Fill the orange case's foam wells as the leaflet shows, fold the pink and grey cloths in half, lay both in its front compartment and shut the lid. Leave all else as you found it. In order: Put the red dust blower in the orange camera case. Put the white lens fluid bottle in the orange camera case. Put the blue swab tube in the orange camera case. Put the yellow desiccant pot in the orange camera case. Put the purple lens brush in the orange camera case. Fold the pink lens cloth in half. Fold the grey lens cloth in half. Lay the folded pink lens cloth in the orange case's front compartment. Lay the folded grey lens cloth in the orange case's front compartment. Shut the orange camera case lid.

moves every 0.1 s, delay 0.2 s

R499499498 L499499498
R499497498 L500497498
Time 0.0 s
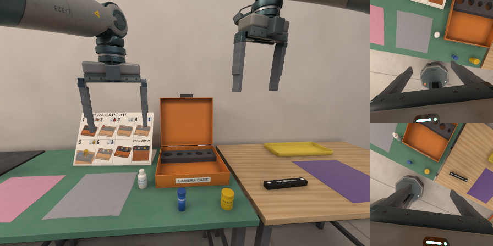C516 R550506354500600500592500538128e598479296 L453532349500600500592500538128e424482270 E477515

R499493498e499494502 L500493498e501496503
R500486499e499487502 L500487499e501489503
R500479499e499480502 L499479499e500481502
R500472498e498476502 L499473498e501478503
R499467498e495473502 L499467498e503476503
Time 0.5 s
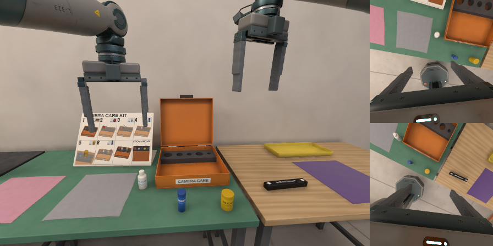C516 R551506354500600500592500538128e598478296 L453532349500600500592500538128e424481270 E477515

R499468498e496473502 L499468498e503476503
R499471498e497474502 L500471499e502476503
R499474498e499475502 L500474498e501476503
R500474499e499475502 L500474499e501476503
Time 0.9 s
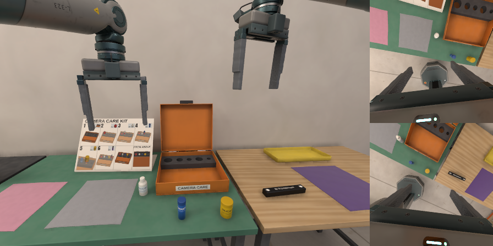C516 R550504353500600500592500538128e597478296 L453530349500600500592500538128e424481270 E477515

R500473499e499474502 L499474498e500476502
R499472498e499474502 L499473498e500476502
R499473498e499474502 L499474498e500476502
R499472498e498474502 L499473498e501476503
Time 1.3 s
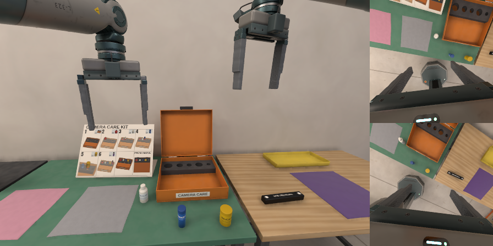C516 R551504354500600500592500538128e597478296 L453531349500600500592500538128e424481270 E477515

R500474498e499475502 L499474498e501476503
R499474498e499475502 L500474498e501476503
R499474498e499475502 L500474498e501476503
R499473498e498474502 L500473499e501476503
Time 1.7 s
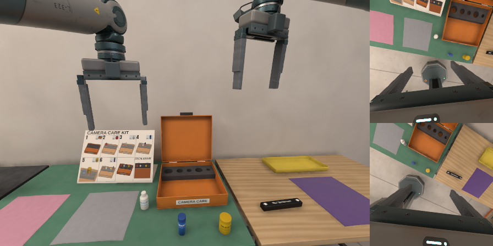C516 R551504353500600500592500538128e597478296 L453531348500600500592500538128e424481270 E477515

R499475498e500475502 L499475499e500476503
R499479498e502477502 L499480498e498476502
R500486499e502484502 L499487498e498484502
R500493499e500493502
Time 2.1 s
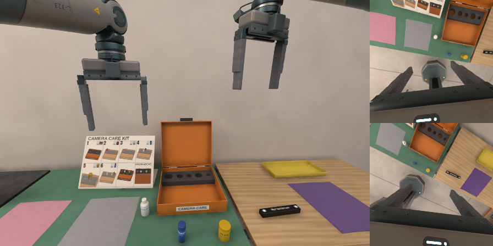C516 R550505353500600500592500538128e598478296 L453531349500600500592500538128e424481270 E477515

Re499499502
hold
hold
hold
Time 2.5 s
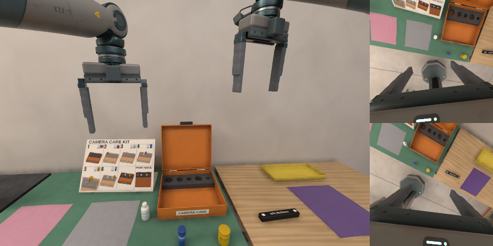C516 R551506354500600500592500538128e598480296 L453533349500600500592500538128e424483270 E477515

hold
hold
R501499498
R504499498501501501500
R507499498501502501500
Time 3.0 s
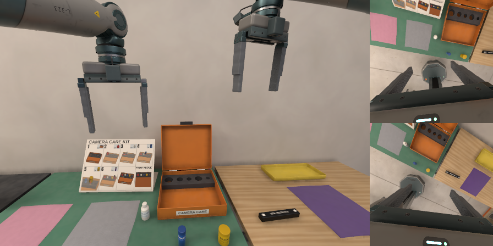C516 R551506353500600500592500538128e598480296 L453532349500600500592500538128e424483270 E477515

R510500498502502502500
R513501497502503502500e512503493
R516501497503503503500e515504490
R518501497503504504500e517505489
